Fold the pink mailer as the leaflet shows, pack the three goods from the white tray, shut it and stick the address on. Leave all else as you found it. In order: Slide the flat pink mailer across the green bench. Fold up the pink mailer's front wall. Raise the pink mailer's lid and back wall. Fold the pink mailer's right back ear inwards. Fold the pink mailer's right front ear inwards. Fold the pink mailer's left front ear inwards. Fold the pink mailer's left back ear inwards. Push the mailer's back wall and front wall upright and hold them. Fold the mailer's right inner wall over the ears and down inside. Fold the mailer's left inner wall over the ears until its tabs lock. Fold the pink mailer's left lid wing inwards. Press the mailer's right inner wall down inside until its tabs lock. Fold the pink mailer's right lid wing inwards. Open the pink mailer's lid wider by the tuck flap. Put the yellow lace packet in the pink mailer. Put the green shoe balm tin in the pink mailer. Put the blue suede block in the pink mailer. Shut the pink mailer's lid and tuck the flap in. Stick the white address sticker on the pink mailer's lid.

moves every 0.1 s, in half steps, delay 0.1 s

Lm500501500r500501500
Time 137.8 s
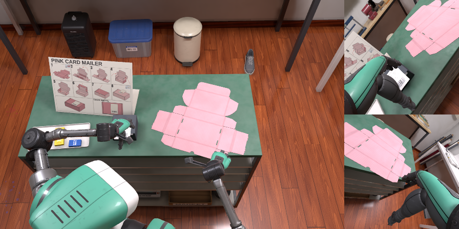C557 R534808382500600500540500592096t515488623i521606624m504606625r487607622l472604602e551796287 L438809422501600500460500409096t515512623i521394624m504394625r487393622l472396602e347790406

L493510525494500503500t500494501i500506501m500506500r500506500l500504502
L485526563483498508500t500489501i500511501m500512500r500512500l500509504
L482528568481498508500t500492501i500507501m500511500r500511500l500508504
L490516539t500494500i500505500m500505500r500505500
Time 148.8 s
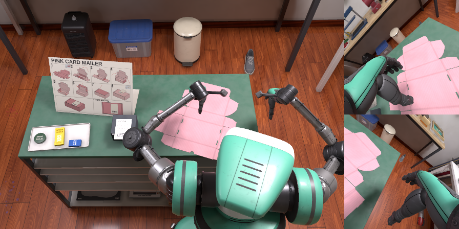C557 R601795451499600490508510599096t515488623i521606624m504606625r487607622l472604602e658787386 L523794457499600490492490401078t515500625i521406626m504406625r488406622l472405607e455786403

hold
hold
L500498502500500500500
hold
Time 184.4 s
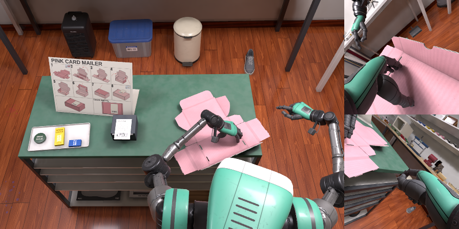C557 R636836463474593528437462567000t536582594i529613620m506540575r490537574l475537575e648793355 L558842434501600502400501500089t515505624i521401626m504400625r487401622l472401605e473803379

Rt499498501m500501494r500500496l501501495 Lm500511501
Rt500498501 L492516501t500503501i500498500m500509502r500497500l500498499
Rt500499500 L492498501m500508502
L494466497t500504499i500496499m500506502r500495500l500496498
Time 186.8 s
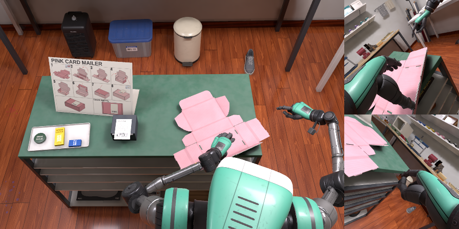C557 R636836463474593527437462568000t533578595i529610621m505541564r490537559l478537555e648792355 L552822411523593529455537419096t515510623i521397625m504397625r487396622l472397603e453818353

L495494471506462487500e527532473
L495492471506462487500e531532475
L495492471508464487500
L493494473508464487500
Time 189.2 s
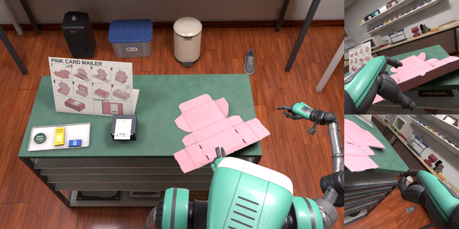C557 R636836463474593527437462568000t533578595i529610621m505541564r490537559l478537555e649793355 L547819394516581557537548421096t515512623i524398626m506394625r489460570l478463564e475835334

Ll500499497
Rt501500500i500502499m500499501 Lr500499497
Rt510504499i500509496m500497515r500498504l501500501
Rt518513494i499522487m499520552r499503534l500498513 Ll501500500
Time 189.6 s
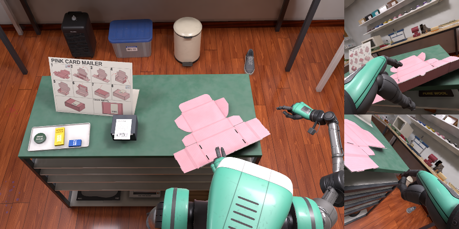C557 R636836463474593527437462568000t534578595i529611621m505540564r490537559l478537555e649793355 L547819394516581557537548421096t515512623i524398626m507394625r490460567l478461560e475835334

Rt520519487i498526482m499575558r495544561l493518543 Lr500500499
Rt514521481i498519485m499611524r493601539l484563544
Rt506516481m500590492r493599509l479580520
Rt500508490i500506494r497562483l486566491
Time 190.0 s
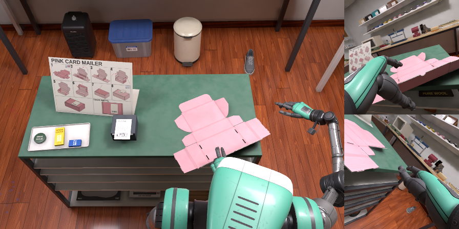C557 R636836463474593527437462568018t557599580i527638603m504626622r484603621l467572605e649793355 L547819394516581557537548421096t515512623i524398626m507394625r490460566l479461560e475835334

Rt498502498i500505494m500511491l496528486
Rt498500501m500507493r500508492l502509493
Rm500506494r499507493l501506494
Rl501504495 B500499500
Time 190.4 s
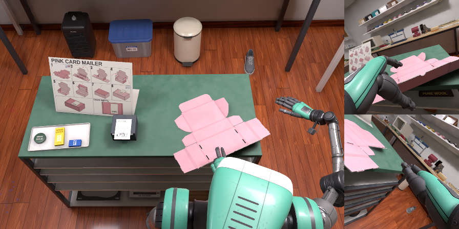C557 R636836463474593527437462568029t555604575i527643597m504651605r483641601l460619590e649793355 L547819394516581557537548421096t515512623i524398626m507394625r490460566l479461560e475835334

B504491500
B509479500
B514468500
B513468500
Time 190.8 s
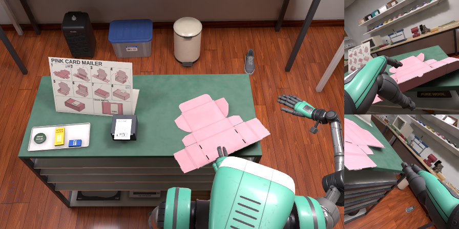C557 R640835465475593528436463567030t555604575i527643596m504653602r482645597l461622586e652793356 L551818396516581557537548421096t515512623i524398626m507394625r490460566l479461560e479835336

B509479500
hold
hold
hold
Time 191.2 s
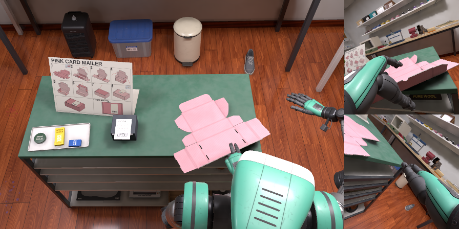C557 R651837468474593527437462568030t555604575i527643596m504653602r482645597l461622585e662793360 L562819399515581556536549420096t515512623i524398626m507394625r490460566l479461560e489835339

hold
hold
hold
hold
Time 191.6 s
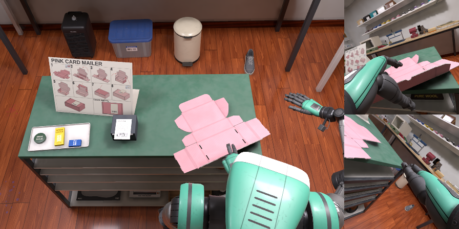C557 R649836468474593527437462568030t555604575i527643596m504653602r482645597l461622585e661793359 L560819399515581556536548420096t515512623i524398626m507394625r490460566l479461560e488835338

hold
hold
hold
hold
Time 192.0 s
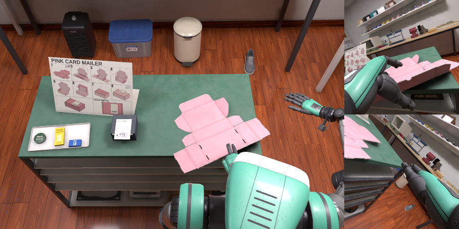C557 R649836467474593527437462568030t555604575i527643596m504653602r482645597l461622585e661793359 L560819398516581557537548421096t515512623i524398626m507394625r490460566l479461560e488835338

hold
hold
hold
hold
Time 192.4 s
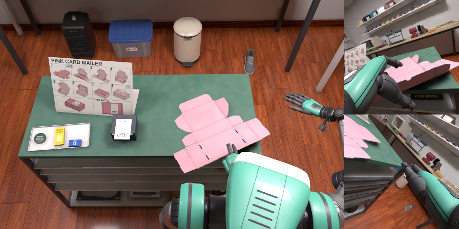C557 R649836467474593527437462568030t555604575i527643596m504653602r482645597l461622585e661793359 L560819398516581557537548421096t515512623i524398626m507394625r490460566l479461560e488835338

hold
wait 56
R482514518504508496500 L498500504498500500500t500498501i500498500m500503500e501502492
R464528534509514495500 L497502506t500495501i500501500e504504486
R453538545509518493500 L495504507496500498500m500505500e501504488
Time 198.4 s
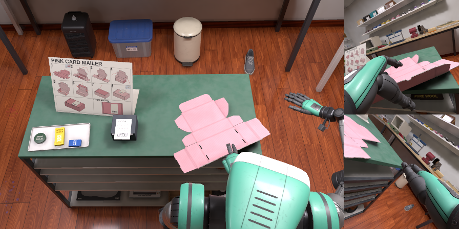C557 R648837469475593529438462568030t555604575i527643596m504653602r482645597l461622585e661793359 L560819399516581556537548420096t515512623i524398626m507394625r490460566l479461560e488835338

R455538545511518493500 L495504509t500495501i500503500e499502494
R455538545511518491500 L495502509496500498500t500486503i500507501m500509500r500500498l500500498e498500500
R457536541511516491500 L497502508t500496500i500504500m500504500r499500500l500500499
R471522527507512495500 L497502508498500500500i500503500m500505500r499500500l500500501
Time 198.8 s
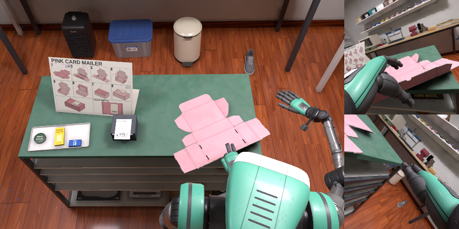C557 R639845478484591537444460573030t555604575i527643596m504653602r482645597l461622585e655797362 L559820400517582554537546419088t515505625i524402626m506400625r490460566l479461559e488836336

L495504507498500500500t500501498i500502499m500504500r500500501l500500501
L495504507496500498500i500503500
L497504508496500498500t500496500i500503500m500505500
R500498500 L495502509496500498500t500495500i500504500m500504500
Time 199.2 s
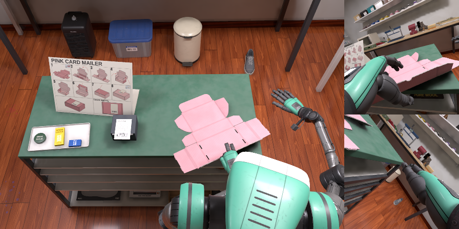C557 R636847482488591541447460575030t555604575i527643596m504653602r482645597l461622585e653799363 L558820402517583552537544418079t515501624i524406626m506407625r490460566l479461560e488835337

L495504507t500494501i500502500r500500499
L495504507496500500500t500484500i500507500m500507499r500500497l500500498
L497504508t500497500i500503500m500504500r500501500l501500500
L497502510496500498500t500499499i500504499m500505500r500500501l500500501
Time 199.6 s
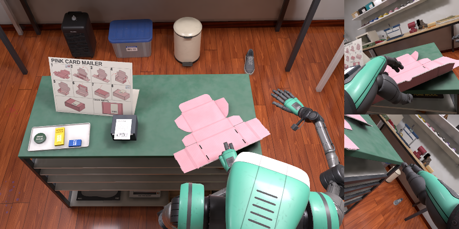C557 R636847482488591541447460575030t555604575i527643596m504653602r482645597l461622585e653799363 L557821404518584550538541417067t515493625i523410626m506411625r490460565l479461559e487835337

L495502509t500499500i500504500m500505501l500500501
L495502507496498498500t500497500i500505500m500505500
L495504507t500496500i500506500m500505500
L497504508496500500500t500497500i500505500m500504500
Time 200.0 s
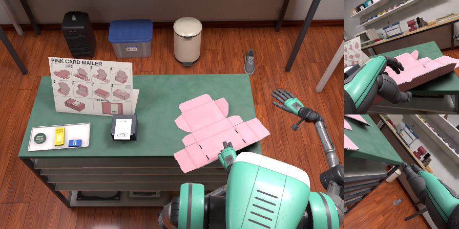C557 R636847482488591541447460575030t555604575i527643596m504653602r482645597l461622585e653799363 L557822405519585549539539416056t515489625i523416625m506418625r490460566l478461560e487835337

L495504507t500497500i500505500m500505500
L495508507t500496500i500505500m500504500
L495514506t500496500i500505500m500505500
L497516506t500496500i500505500m500504500
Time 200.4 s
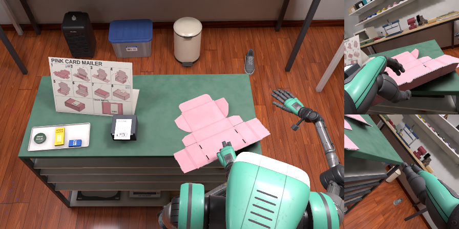C557 R636847482488591541447460575030t555604575i527643596m504653602r482645597l461622585e653799363 L556823407520586547539537416047t515485625i523423625m506424625r490460566l478461560e487835337

L497516506500500498500t500496500i500505500m500505500
L497516506t500495500i500505500m500505500
L497518506t500495500i500505500m500505500
L497516506t500495500i500505500m500504500
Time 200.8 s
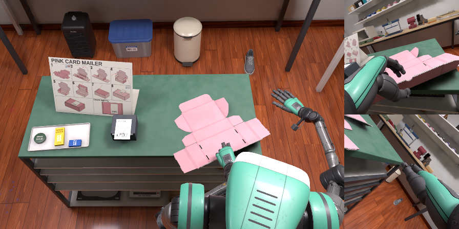C557 R636847482488591541447460575030t555604575i527643596m504653602r482645597l461622585e653799363 L555827408520586547539537416036t515480625i523429625m506429625r490460566l478461560e485835335

L497516506t500495500m500503500
Lt500497500i500501500m500501500
Lt500490498i500505499m500505499r500500498l501500499
L500500500t499497500i501500500m500501500r499500500l501500500
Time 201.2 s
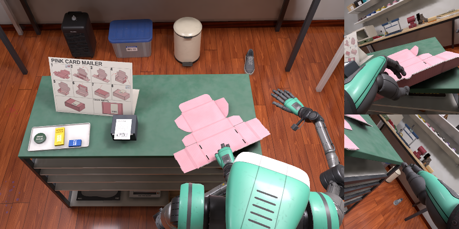C557 R636847482488591541447460575030t555604575i527643596m504653602r482645597l461622585e653799363 L555830409520586547539537416026t516475625i523434625m506434625r490460566l478461560e483835335

Lt499495500i500504500m500505500r500500501
Li500503501m500504501r500500501
Lt500496500i500504500m500505500
Lt500495500i500505500m500505500
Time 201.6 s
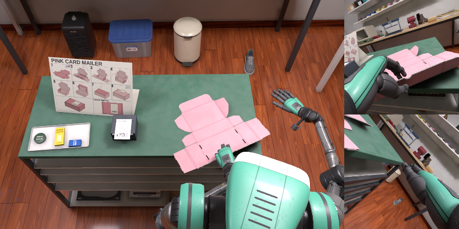C557 R636847482488591541447460575030t555604575i527643596m504653602r482645597l461622585e653799363 L555830409520586547539537416016t515469624i524437626m506438625r490460566l479461560e483835335

Lt500495500i500506500m500506500
Lt500495500m500505500
Lt500495500i500506500m500505500
Lt500495500i500506500m500505500
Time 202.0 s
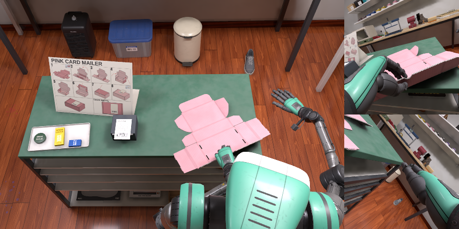C557 R636847482488591541447460575030t555604575i527643596m504653602r482645597l461622585e653799363 L555830409520586547539537416005t515464625i524443626m506445626r490460566l479461560e483835335

L502502504502508500500t500495500
L503506510504522502500t501489496i498505497m500505497r500500499l500500499
L504508515508532503500t503477490i497510495m499509494r500500497l500500497e440478511
L504510519508536501500t504469483i496515492m499513491e434472515
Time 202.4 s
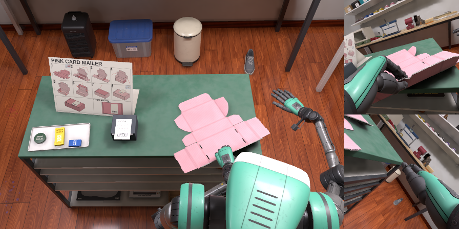C557 R636847482488591541447460575030t555604575i527643596m504653602r482645597l461622585e653799363 L555830410523585547533538414000t515462625i524447626m506448626r490460566l479461559e480834335

L506510519508536501500t504471485m499512493r500500497e434468513
L506510519508538501500t503471485i496517492m500513493r500500497l501499497
L506510517508538501500
L506512517508536501500t502471486r500500497
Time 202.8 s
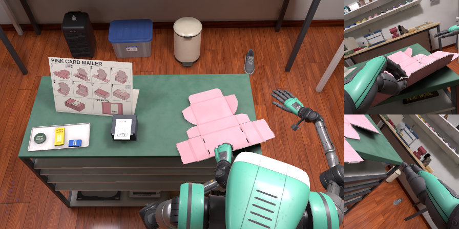C557 R636847482488591541447460575030t555604575i527643596m504653602r482645597l461622585e653798364 L557832414533583545511544411000t516460624i524447626m506449624r490460562l479461556e467828338

L504510515508528501500r500500497l500500498
L501508508504516500500
L500506502m498512494r500499497l500500498
hold
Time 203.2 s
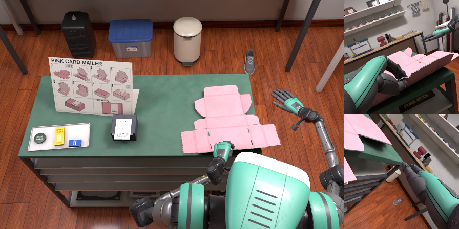C557 R636847482488591541447460575030t555604575i527643596m504653602r482645597l461622585e653799364 L558834417541581542493548413000t516460624i524447625m507449624r490460559l479460553e460822340

hold
Lr499499499l500499499
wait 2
Lm499512493r500498499l500499499
R500498498 L500498498
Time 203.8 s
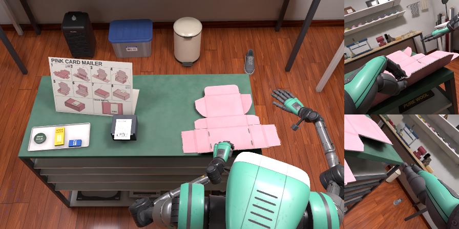C557 R636847482488591541447460575030t555604575i527643596m504653602r482645597l461622585e653799364 L558835417541581541493548413000t516460624i524447625m506449625r490459557l478459551e459822340

hold
R500498498 L498498498
L498498498
hold
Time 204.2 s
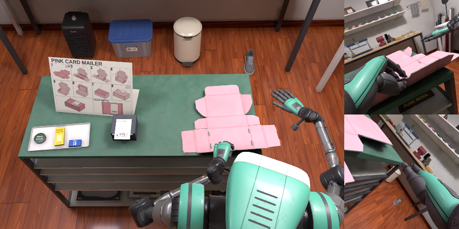C557 R636847482488591541447460575030t555604575i527643596m504653602r482645597l461622585e653798363 L558834417541581541493548413000t514460624i523447625m502450624r490457556l478458551e459822340

hold
R488510499 L502500502500508500500
R478522499 L504500502500516500500t502470486m503512493
R470530499 L502500504500520500500
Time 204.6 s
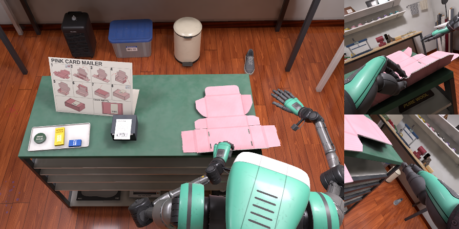C557 R635848481488591541447460575030t555604575i527643596m504653602r482645597l461622585e653799363 L558834417542581541491548413000t515460624i523447625m502450624r490457556l478458551e459822340

R472528501 L502500504500518500500
R474528501 Lm499511494
R476526501 L500498500500504500500
R484516500
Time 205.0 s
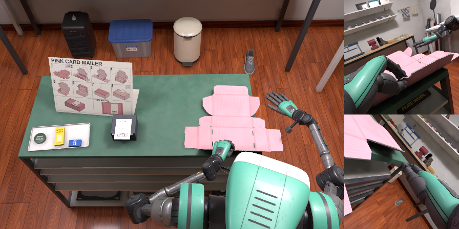C557 R630854482488591541447460575030t555604575i527643596m504653602r482645597l461622585e649801364 L559834417546581536482549414000t516460624i524447625m509449625r490457556l478458551e455818342

R494506499
L500500500
hold
hold
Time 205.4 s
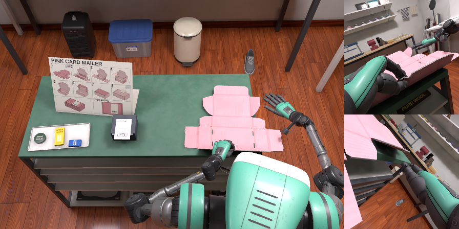C557 R628856482488591541447460575030t555604575i527643596m504653602r482645597l461622585e648803364 L559834417546581536481548415000t516460624i524447625m509449625r490457556l478458551e455817342

R480498500500498500500
R460498501500494500500
R447496502500492500500
R451494503500492500500
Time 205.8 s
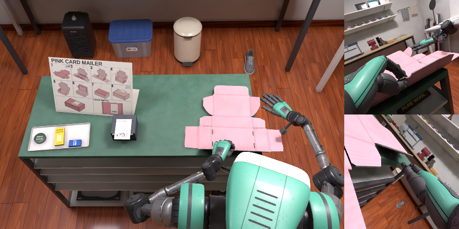C557 R622856482487591540445460573030t555604575i527643596m504653602r482645597l461622585e647803365 L559834417546581536481548415000t516460624i524447625m508449625r490457556l478458551e455817342

R462488502498494502500
R472480501496494504500
R486472500494494503500
R490470501494494503500i500500501
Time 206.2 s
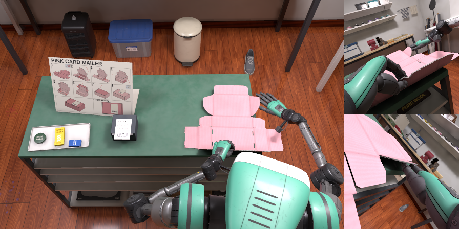C557 R615853482484591538443460572030t555604575i527644596m504653602r482645597l461622585e645802366 L559834417546581536481548415000t516460624i524447625m508449625r490457556l478458551e455818342

R486484498496496504500t500501499
R478502496496498504500
R474510495496498504500i500499500
R474510497496498502500e493496509
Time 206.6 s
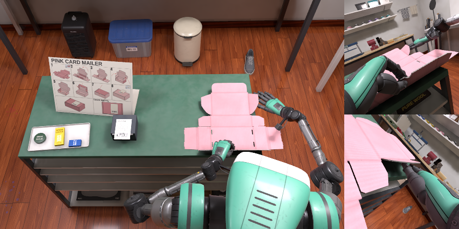C557 R612851482481592534442462572030t555604574i527644597m504653602r482645597l461622585e645801368 L559834417546581536481548415000t516460624i524447625m508449625r490457556l478458551e455818342

R470506497496494502500t502500500
R468502496498492502500
R466500494498492502500
R470498495500494502500t501500500
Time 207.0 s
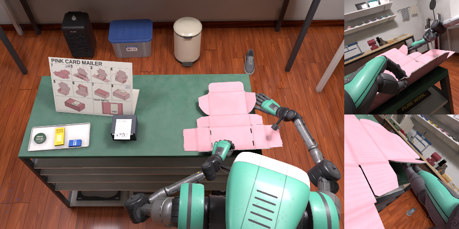C557 R606852481479593531439463570030t556604574i527643597m504653602r482645597l461622585e642800369 L559834417546581536482548414000t516461624i523447625m508450625r490457556l478458551e455818342

R480498498t499500500 Lt499469484i496516493
R492500499500498500500t501500500
hold
Li500517492
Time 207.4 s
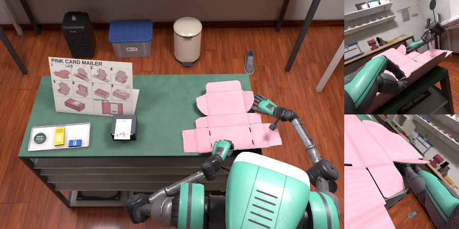C557 R602853480478593530438463569030t555604575i527643597m504653602r482645597l461622585e641801370 L559834417546581536482549415000t516460624i520447625m508450625r490457556l478458551e455818342

hold
hold
R510492503505492493500 Lt500469485i502517492
R519486506510486483500
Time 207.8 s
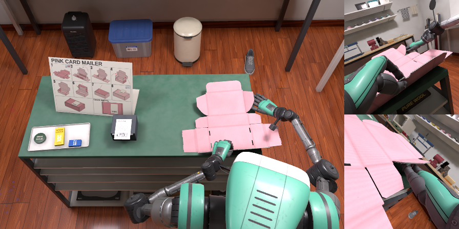C557 R602853480478593530437463569030t556604575i527643597m504653602r482645597l461622585e641800370 L559834417546581536481548414000t515461624i517448625m507450624r490457556l478458551e455818342

R523482507513484477500t501500499 Li501516493
R525486507513484477500 Lt498469484i498513494
R525486507512484479500 Li497511495
R523484509512484479500i500499501
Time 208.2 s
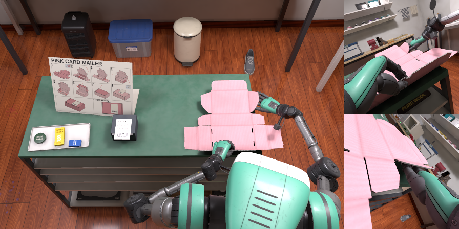C557 R608850482488593536425468558030t556604574i526643597m504653602r482645597l461622585e642798371 L559834417546581536482548414000t516461624i525448625m508450625r490457556l478458551e455818342

R523484507513484477500t499500500
R523486507515486478500t499500501i500499502
R517488506518494484500
R507492505523500493500
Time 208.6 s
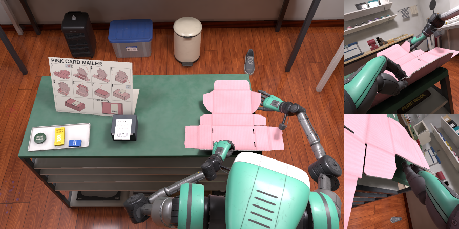C557 R613847484498590544415475547029t556604574i526642598m504653602r482645597l461622585e642796372 L559834417546581536482548414000t516460624i524447625m509449625r490457556l478458551e455818342

R502494500527504497500i501502498
R500494498527506497500i500502498
R496494496517512496500
R491496491506520497500e530490485
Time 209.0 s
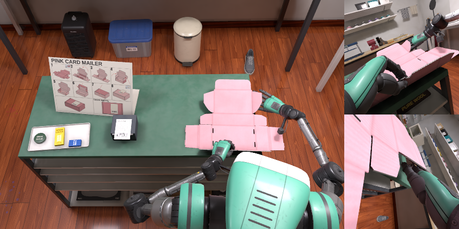C557 R614845485503581559416470545030t556604575i527644597m504653602r482645597l461622585e647800367 L559834417546581536481548414000t516460624i524447625m509449625r490457556l478458551e455818342

R487498488500522498500e529478493 Lm496512493
R485498486498522498500e521484494
R485498488496522498500
R485496490496522500500
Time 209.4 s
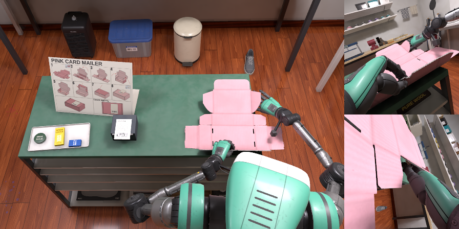C557 R611845483513581558423471557030t556604575i526644597m504653602r482645597l461622585e652797365 L559834417546581536481548415000t516460624i524447625m509449625r490457556l478458551e455818342

R489502493491512509500i500499501
R491506495484500518500
R494510499479492526500
R494510501479492528500i501500499
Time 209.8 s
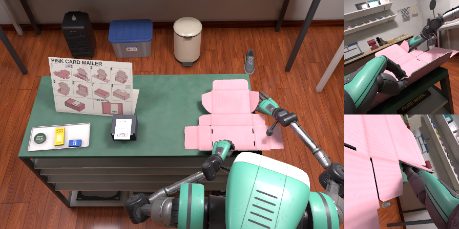C557 R609846481510586550429471564030t556604575i526643598m504653602r482645597l461622585e652798365 L559834417546581536482548414000t516460624i524447625m508449625r490457556l478458551e455818342

R494510501479492528500i501501498
R492510499479490528500
R490512499479490528500
R492512499481492526500
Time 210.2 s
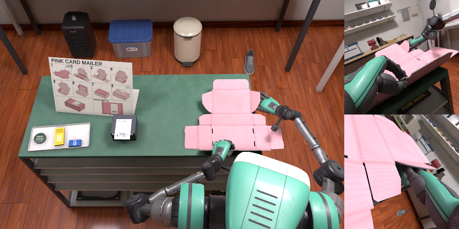C557 R607848481489592537431467564030t556604575i527643596m504653602r482645597l461622585e647798368 L559834417546581536482548414000t516460624i524447625m508449625r490457556l478458551e455818342

R494506499488496517500
R498500500495498507500i499500501
Rt500500499
hold
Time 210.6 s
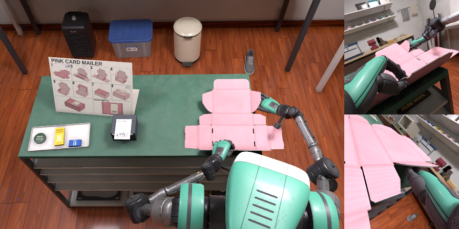C557 R606850481479593529432464564031t556604575i527644596m504653602r482645597l461622585e641798371 L559834417546581536482548414000t516460624i524447625m508449625r490457556l478458551e455818342

hold
R500500500t499501500 Lt498484494i499506498m498507497
Ri500500499 Lt500499500i500501500m500501500
Lt500501500i500499500m500499500
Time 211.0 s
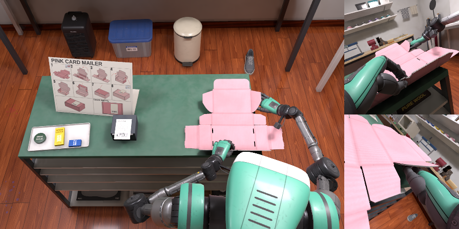C557 R606850481479593529432464564030t555604574i526644597m504653602r482645597l461622585e641798371 L559834417546581536481548415000t517461624i524447626m509449625r490457556l478458551e455818342

Rt500500499i501500500 Lt500501500i500498500m500498500
Rt501500500 Lt499501499i500497499m500497499
Ri500500501 Lt499502500i500497500m500497500
Lt499508499i500492500m500490500r500502504l500501503
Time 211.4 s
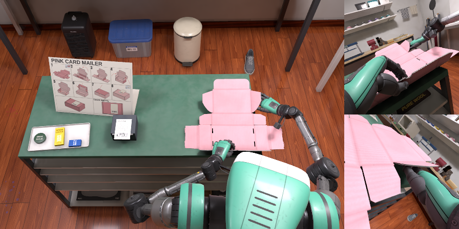C557 R606850481479593529432464564030t555604574i527644597m504653602r482645597l461622585e641798371 L559834417546581536481548415003t517464625i524445625m509447625r490457556l478458551e455818342

Lt499509499i500491500m499489500r500501503
Ri500501498 Lt499506500m499491500r500502507l501502506
Lt499502500m498496500l500501504
Lr500500504l500500503
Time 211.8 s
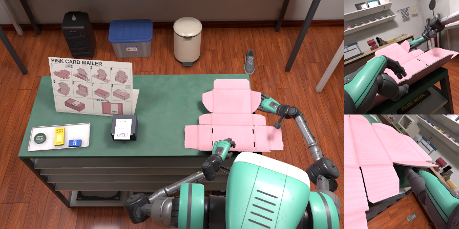C557 R606850481479593529432464564030t556604574i527643597m504653602r482645597l461622585e641798371 L559834417546581536481548415021t515472624i524436625m508436625r490459561l478460555e455817342

Ri500501498 Lr500500502l500500502
Ri500501498 L501486492t500505500i500494500m500494500r500500502
Ri500502497 L500462480t500508500i500492500m500492500
Ri500502497 L499444474t500506500i500495500m500495500r500500502l501500501
